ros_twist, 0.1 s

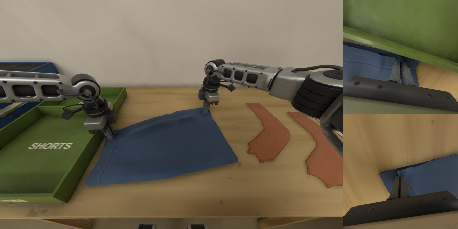R 575 -167 823, 0 0 -100, -100 -10 0, 3. L 418 239 825, 0 0 -100, 100 9 0, 7. Base. Head 0 40. Camera 125 0 1180, 76 0 -65, 0 -100 0

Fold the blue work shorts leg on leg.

right_twist: {linear: {x: 0.014, y: -0.001, z: -0.015}, angular: {x: 0.04, y: -0.09, z: 0.00}}
right_gripper: {position: 0.016}
left_twist: {linear: {x: 0.011, y: -0.001, z: -0.015}, angular: {x: 0.00, y: -0.08, z: 0.04}}
left_gripper: {position: 0.037}
cmd_vel: {linear: {x: 0.000, y: 0.000}, angular: {z: 0.00}}
head: {pan: 0.00, tilt: 0.00}
